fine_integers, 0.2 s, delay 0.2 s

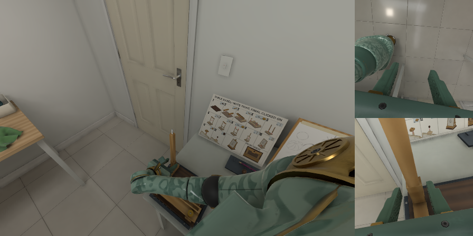R 432 -243 104, 27 -82 -51, -95 -32 2, 45. L 354 401 368, -1 0 -100, 98 18 -1, 54. Base. Head -35 42. Camera 98 -48 764, 61 -43 -67, -57 -82 0
43198,-24293,10417,18896,-13323,10517,4495,35445,40115,36849,-20081,-24069,104,5420,0,0,0,-6100,7333

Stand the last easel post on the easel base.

37369,-20984,12360,20604,-14389,8557,4495,35400,40161,36840,-20082,-24070,106,5420,1,-2,0,-6090,7328
